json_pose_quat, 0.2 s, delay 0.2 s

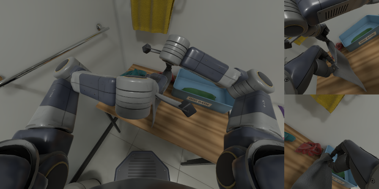R 529 -149 305, 22 -11 -97, 88 -41 25, 0, tips 14 38 122, 16 57 124, 7 45 62, -10 43 56, -22 42 51. L 353 -67 305, 22 -10 -97, -88 41 -25, 0, tips 15 -39 123, 16 -56 125, 7 -45 62, -10 -43 56, -22 -42 51. Base. Head 0 52. Camera 109 -2 617, 61 0 -79, 0 -100 0
{"right": {"position": [0.529, -0.149, 0.305], "rotation": [0.107, 0.837, 0.533, 0.065], "gripper": 0.000, "thumb": [0.014, 0.038, 0.122], "index": [0.016, 0.057, 0.124], "middle": [0.007, 0.045, 0.062], "ring": [-0.010, 0.043, 0.056], "little": [-0.022, 0.042, 0.051]}, "left": {"position": [0.353, -0.067, 0.305], "rotation": [0.068, -0.534, 0.837, -0.103], "gripper": 0.000, "thumb": [0.015, -0.039, 0.123], "index": [0.016, -0.056, 0.125], "middle": [0.007, -0.045, 0.062], "ring": [-0.010, -0.043, 0.056], "little": [-0.022, -0.042, 0.051]}, "base": [0.000, 0.000, 0.000], "head": [0.000, 0.908]}

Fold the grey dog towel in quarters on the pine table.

{"right": {"position": [0.542, -0.121, 0.272], "rotation": [0.090, 0.839, 0.534, 0.055], "thumb": [0.016, 0.043, 0.121], "index": [0.017, 0.051, 0.122], "middle": [0.006, 0.045, 0.063], "ring": [-0.011, 0.043, 0.056], "little": [-0.022, 0.041, 0.051]}, "left": {"position": [0.367, -0.038, 0.272], "rotation": [0.059, -0.534, 0.839, -0.088], "thumb": [0.016, -0.047, 0.120], "index": [0.018, -0.047, 0.121], "middle": [0.007, -0.045, 0.063], "little": [-0.021, -0.041, 0.052]}}
